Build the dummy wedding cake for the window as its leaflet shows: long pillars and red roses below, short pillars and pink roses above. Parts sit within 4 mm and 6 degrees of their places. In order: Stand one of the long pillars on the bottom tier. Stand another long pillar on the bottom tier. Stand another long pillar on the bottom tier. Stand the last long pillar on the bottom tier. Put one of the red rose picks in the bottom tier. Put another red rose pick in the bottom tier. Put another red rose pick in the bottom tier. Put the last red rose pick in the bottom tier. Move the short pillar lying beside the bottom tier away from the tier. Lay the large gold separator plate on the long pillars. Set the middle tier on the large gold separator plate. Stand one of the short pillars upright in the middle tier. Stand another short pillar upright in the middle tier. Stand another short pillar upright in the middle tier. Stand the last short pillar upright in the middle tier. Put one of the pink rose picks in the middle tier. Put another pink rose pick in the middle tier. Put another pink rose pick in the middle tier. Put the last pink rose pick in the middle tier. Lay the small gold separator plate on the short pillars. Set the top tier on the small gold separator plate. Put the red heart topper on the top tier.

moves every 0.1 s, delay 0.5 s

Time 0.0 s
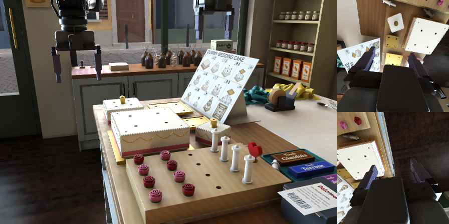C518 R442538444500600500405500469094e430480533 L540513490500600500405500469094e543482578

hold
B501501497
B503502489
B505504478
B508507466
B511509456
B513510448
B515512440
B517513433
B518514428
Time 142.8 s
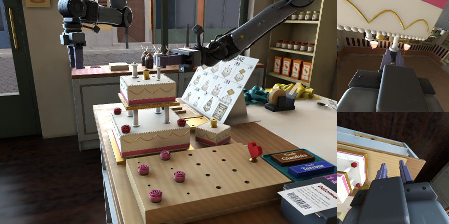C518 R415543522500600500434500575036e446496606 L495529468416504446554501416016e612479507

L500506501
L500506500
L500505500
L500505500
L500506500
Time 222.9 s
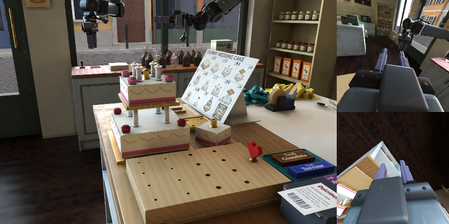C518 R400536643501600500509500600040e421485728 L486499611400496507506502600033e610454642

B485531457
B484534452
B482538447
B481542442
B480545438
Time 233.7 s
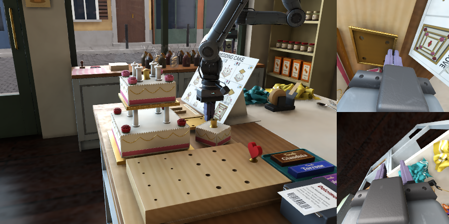C518 R595548692500600499597499477040e676497660 L544593515500600500595500531006e568461480

L499458500
L499458500
L500458500
L500458500
L500458500
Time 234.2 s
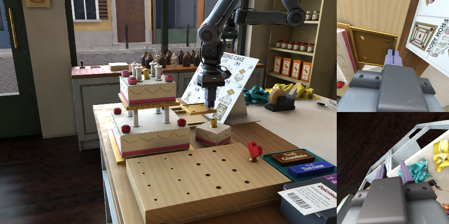C518 R595548692500600499597499477040e676497660 L544575515500600500595500531006e568447473

L498458499
L495459496
L491461492
L484465487
L478471482
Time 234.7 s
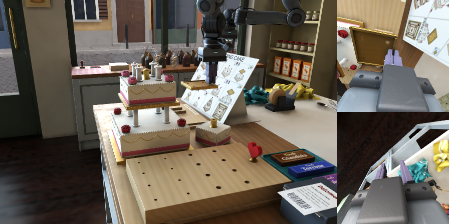C518 R595548692500600499597499477040e676497660 L544551515500600500595500531006e570429468

L473478478
L471484476
L469488474
L467491473
L468492474
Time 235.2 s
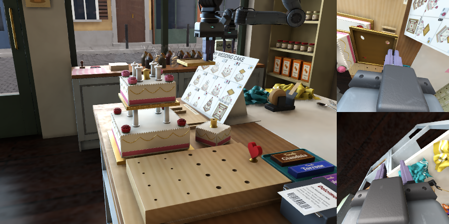C518 R595548692500600499597499477040e676497660 L537531510500600500595500531006e573413467

L468491474
L468491473
L468492473
L468495473
L468499474499501500500
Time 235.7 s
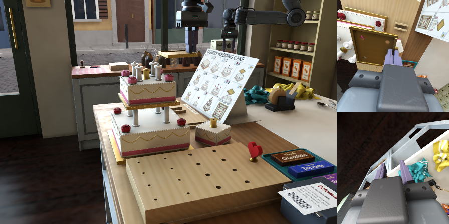C518 R595548692500600499597499477040e676497660 L519525496500600500595500531006e573413467

L476507480
L486512488
L494509494
L498503498
hold
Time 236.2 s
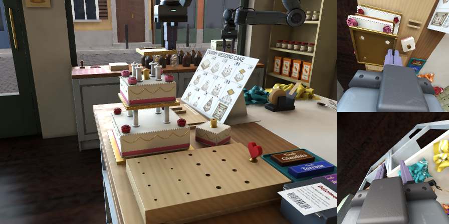C518 R595548692500600499597499477040e676497660 L502521481500600500595499531006e567423469

hold
hold
L499506501500499501500
L498511501
L499510501
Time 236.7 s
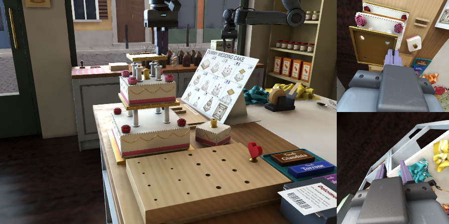C518 R595548692500600499597499477040e676497660 L498525478500600500595500530006e565429470

L499505500500500501500
L500503499
L500503500
L499503501
hold
L500500500
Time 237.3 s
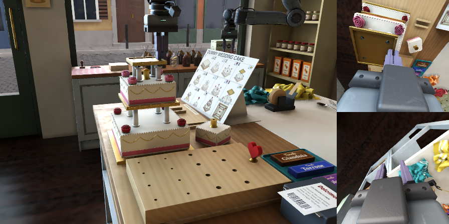C518 R595548692500600499597499477040e676497660 L497529478499600500595501531006e565431471

hold
hold
hold
L500500500500500500514
hold
hold
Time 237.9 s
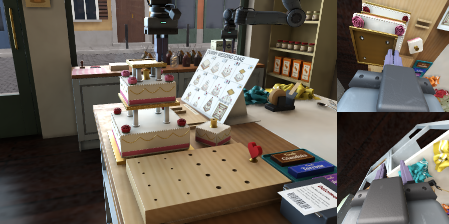C518 R595548692500600499597499477040e676497660 L497530478499600500595501531006e564431471

hold
hold
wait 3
L500491499500500500522
L502484499
L515485499
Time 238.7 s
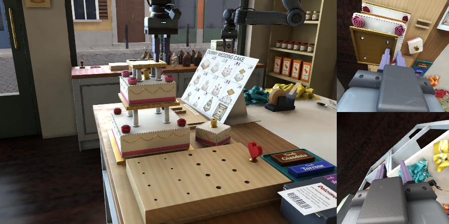C518 R595548692500600499597499477040e676497660 L497530478499600500595501531020e564431471

L532493500
L542505500
L545516501e516469495
L544521501
L543522501
L543524500500501499500
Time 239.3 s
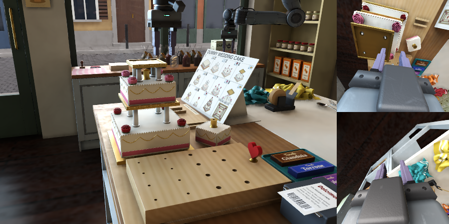C518 R595548692500600499597499477040e676497660 L504525478499600500595501531042e569420468

L539527500
L534533500
L528538500
L518543500
L510546501
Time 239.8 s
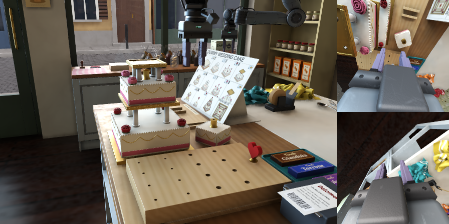C518 R595548692500600499597499477040e676496660 L528536478500600500595501531042e575409466

L505547501
L502545500500500500500
L500535500
L499524500
L499512499
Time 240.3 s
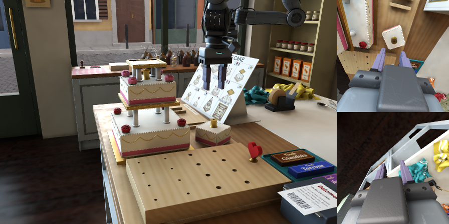C518 R595548692500600499597499477040e676496660 L541558478500600500595500530042e573420467

hold
hold
hold
hold
L500502500500493500500
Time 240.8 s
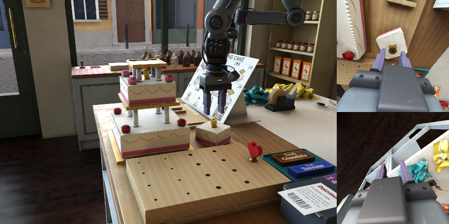C518 R595548692500600499597499477040e676496660 L542575478500600500595500530042e571436469

L500504499500486500500
L501505499500484500500
L501506499500484500500
L500513499500490500500
L500520500
L501519501
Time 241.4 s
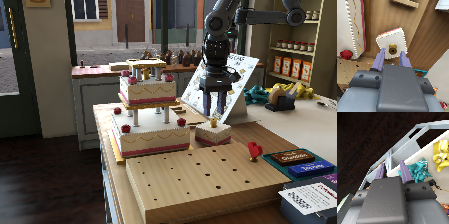C518 R595548692500600499597499477040e676496660 L542575478500600500592500540042e571436469

L501514500500500500500
L500507499
hold
hold
L500500500500500500460
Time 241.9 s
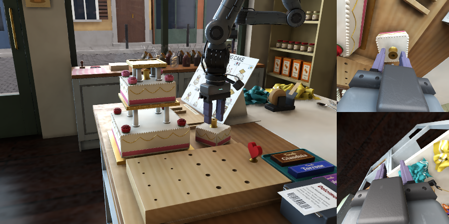C518 R595548692500600499597499477040e676496660 L542583478500600500584500554042e571444471

L500500500500500500460
L500500500500500500460
hold
L500500500500500500472
hold
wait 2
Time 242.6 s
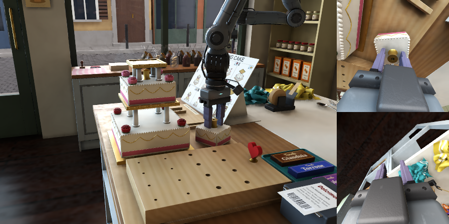C518 R595548692500600499597499477040e676496660 L542585477500600500584500554036e571445472

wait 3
L500494500
L500486500
L499476499
L499466499
L499459499
L500457500
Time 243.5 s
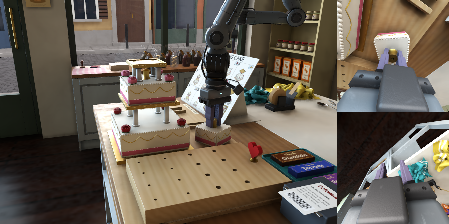C518 R595548692500600499597499477040e676496660 L542584478500600500584500554025e571445471

L500457500
L500457500
L500456500
L499456500
L499457500e512464501
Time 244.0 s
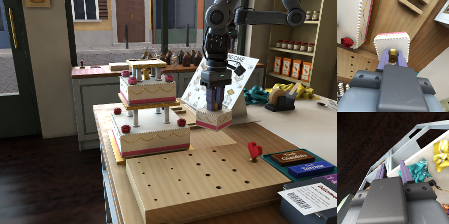C518 R595548692500600499597499477040e676496660 L542565477500600500584500554025e572427467

L499457500500501500500
L496457500500505500500
L491459499500509499500
L486465499500514500500
L484473499500517500500
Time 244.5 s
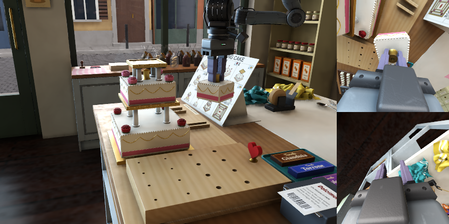C518 R595548692500600499597499477040e676497660 L542541477500600500584500554025e576405467

L483481499500518500500
L482487498500518500500
L482490498500518500500
L482492499500518500500
L483492499500518500500
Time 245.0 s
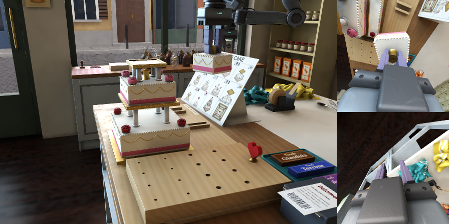C518 R595548692500600499597499477040e676497660 L537521477500600500594500535025e581391469

L483492499500519500500
L483492498500518500500
L483492499500518500500
L482492499500518500500
L482492499500518500500
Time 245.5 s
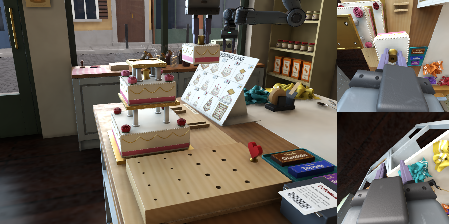C518 R595548692500600499597499477040e676497660 L527515477500600500600500501025e578391470

L483492499500518500500
L483492498500518500500
L483492498500518500500
L482492499500518500500
L482492499500518500500
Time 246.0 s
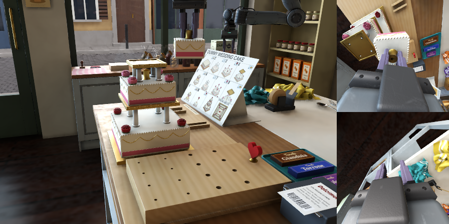C518 R595548692500600499597499477040e676497660 L517511476500600500594500466025e574392471

L483492499500518501500
L483492499500518501500
L482491498500519500500
L482491498500519500500e485495509
L483492499500518500500
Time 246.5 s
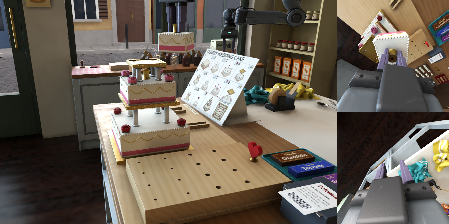C518 R595548692500600499597499477040e676497660 L508507475500600500577500436024e569394472

L483492499500518500500
L482493499500518500500
L482495499499518501500
L483499499500518501500
L483507499500518500500
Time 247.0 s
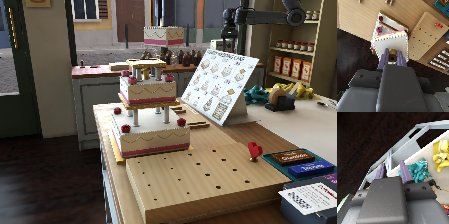C518 R595548692500600499597499477040e676496660 L498502475500600500549500413024e562393476

L484516498500516500500
L490522499500511500500
L495522499500505501500
L498514500
L500504500500500500500
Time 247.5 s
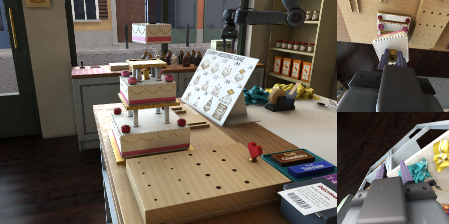C518 R595548692500600499597499477040e676496660 L489502474500600500516500401024e553391483

hold
hold
hold
L500504500501506499500
L499508500502512498500
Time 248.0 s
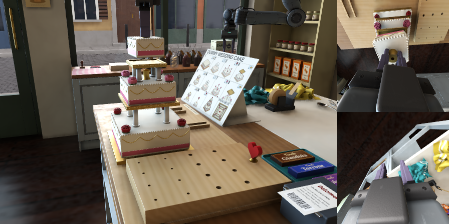C518 R595548692500600499597499477040e676496660 L486511474500600500506500400024e548396485

L499508500502508498500
L500506499502503498500
L500505499502500499500
L500504499
L499502498
L498501497
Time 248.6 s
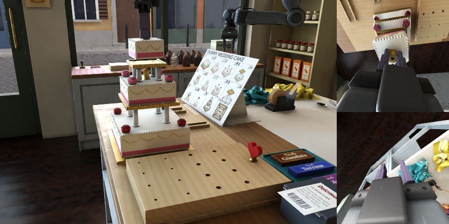C518 R595548692500600499597499477040e676497660 L485513474502600502495502400024e545397487

L499501498497500501500
L501502501495500502500
L502503503497500502500
L502502502
hold
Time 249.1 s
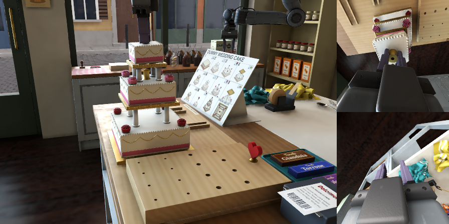C518 R595548692500600499597499477040e676497660 L485515473503600504495504400024e544399488

L501501501
hold
hold
L501501500500500500515
hold
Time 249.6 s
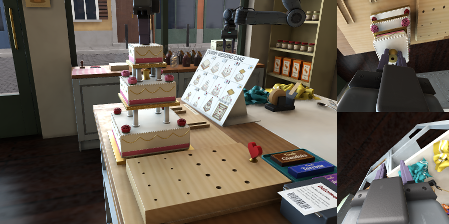C518 R595548692500600499597499477040e676496660 L485516474501600499495499400024e544398487

hold
hold
hold
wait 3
L500486500
L502474500500499500500
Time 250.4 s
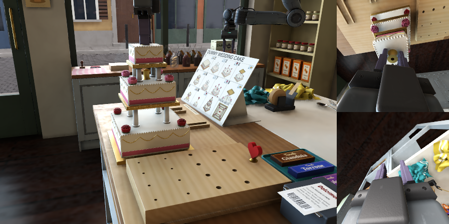C518 R595548692500600499597499477040e676497660 L486516474501600499495499400039e545399487

L510476497500494500500
L522487495500487500500
L529501494500484500500
L531512494500482500500
L532517493500481499500
L531518494500482500500
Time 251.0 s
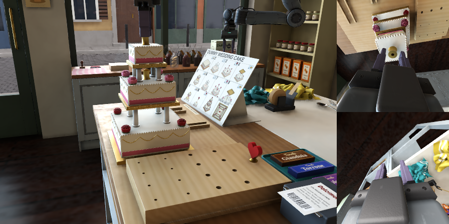C518 R595548692500600499597500477040e676497660 L488508473501600499499499400039e549394485

L531518494500482500500
L532519493500482500500
L531518493500482500500
L530518492500482500500
L529518490500482500500
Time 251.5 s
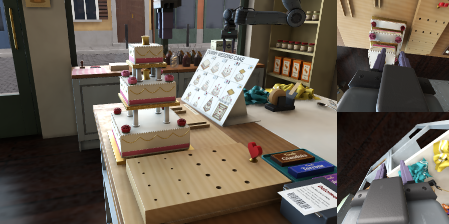C518 R595548692500600499597499477040e676497660 L504514470501600500532499405039e563397474

L529518489500481500500
L528517487500481500500
L526518486500482500500
L525518484500482500500
L524518482500482500500
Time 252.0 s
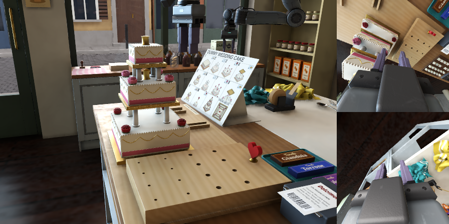C518 R595548692500600499597499477040e676497660 L521524465501600500563499422039e570397471

L523518480500482500500
L522518479499482500500
L521518478499482500500
L520517476500482501500
L519518475500482501500
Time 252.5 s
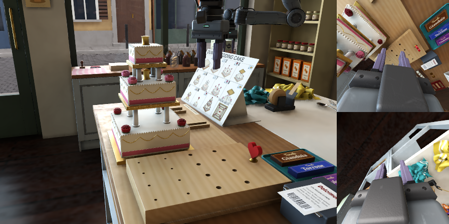C518 R595548692500600499597499477040e676497660 L536534457501600500586499449039e573399469

L519518473500482500500
L518518474500482500500
L518518474499482500500
L519520474499481500500
L519524475500482500500
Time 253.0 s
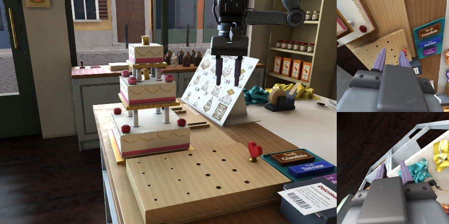C518 R595548692500600499597499477040e676497660 L547544444500600500598500482039e574406467

L517533477500484500500
L514540481499486501500
L509537489499491501500
L504528495
L500515498
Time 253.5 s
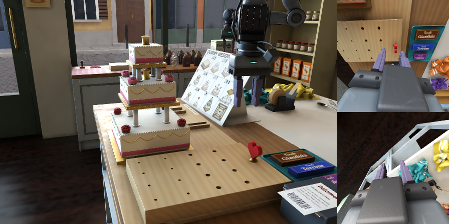C518 R595548692500600499597499477040e676497660 L557555429501600500599499517039e575420466

hold
hold
L500499500500500500500
L500500500
hold
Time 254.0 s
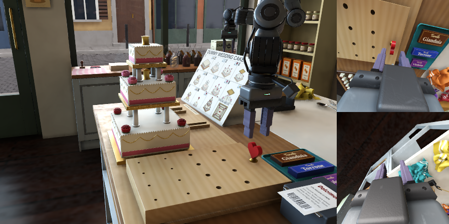C518 R595548692500600499597499477040e676497660 L562572424500600500595500531039e576439468

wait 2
L500508500500498500497
L500516500500496500500
L501519501
L500518500
L500515499
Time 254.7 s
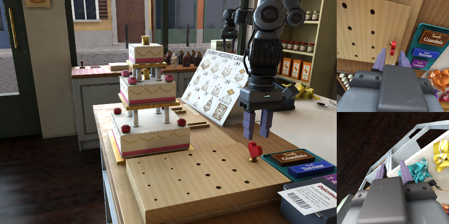C518 R595548692500600499597499477040e676497660 L561572424500600500595500531039e576439468

L500511500
L500506500
hold
hold
L500500500500500500464
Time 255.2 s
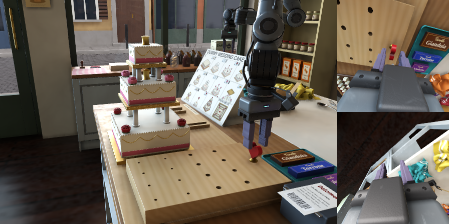C518 R595548692500600499597499477040e676497660 L562580423500600500594500534036e577451471

hold
hold
hold
hold
hold
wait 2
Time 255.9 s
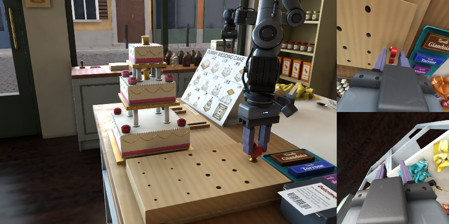C518 R595548692500600499597499477040e676497660 L562582423500600500594500534036e577453472

hold
hold
L500485500
L499470500
L496458501
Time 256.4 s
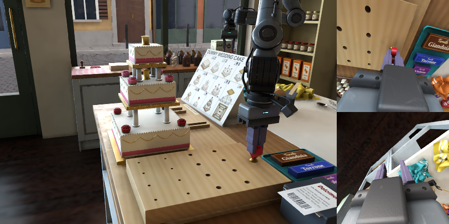C518 R595548692500600499597499477040e676497660 L562582423500600500594500534011e577453472

L493455505
L485455510
L479457514
L473461518
L469465521
L467467522
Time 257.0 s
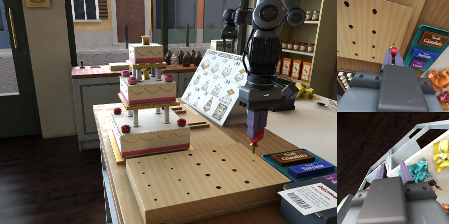C518 R595548692500600499597499477040e676497660 L560566424500600499594501534011e575432467

L467467522
L467467521500501499500
L466468521
L466468522
L467468522
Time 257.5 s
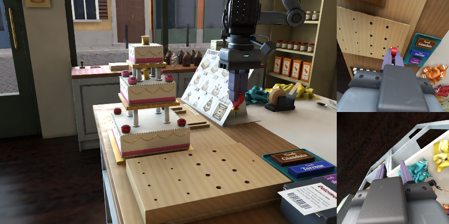C518 R595548692500600499597499477040e676497660 L545545435500600500594500534011e574411466

L467468521
L467468522
L467468522500501500500e498499501
L467468522
L467468522
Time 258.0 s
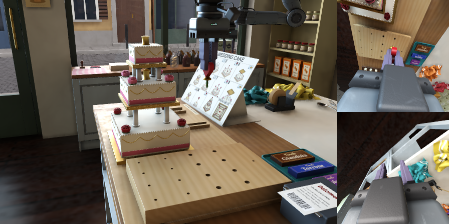C518 R595548692500600499597499477040e676497660 L527527447500600499594500533011e574401468

L467469521
L470473519
L474475516e485506505
L475476516e480491511
L472476518e476482516
